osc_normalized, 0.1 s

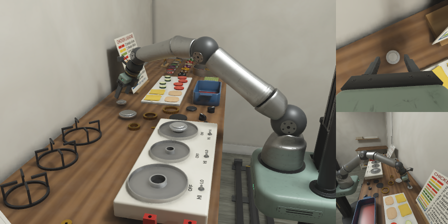R 750 -293 63, 45 -17 -87, -34 -94 0, 68. Base. Camera 277 986 518, 17 -91 -38, -98 -19 1

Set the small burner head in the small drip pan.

[0.009, -0.003, -0.013, -0.008, -0.010, 0.003, -0.24, 0.000, 0.000, 0.000]
